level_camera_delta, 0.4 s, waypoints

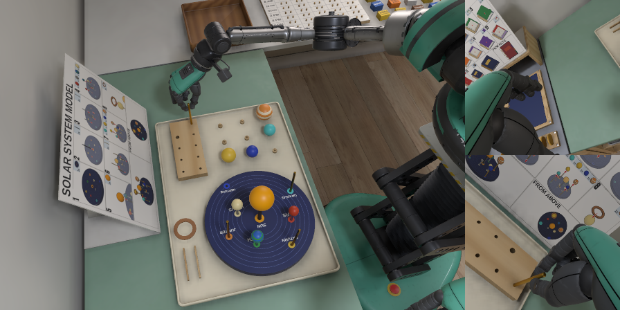R -139 808 689, 0 100 0, -94 0 -35, 0, tips 15 37 125, 16 55 126, 6 44 74, -10 40 65, -22 39 59. L 294 591 111, 0 100 0, 94 0 35, 96, tips 15 12 123, 21 -106 124, 4 -106 125, -12 -107 122, -28 -104 102. Base. Camera 911, -1 84 54, 100 2 0

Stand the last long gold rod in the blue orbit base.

R500493500t500506498i501493498m500500496r500500496l501500497 L500500500
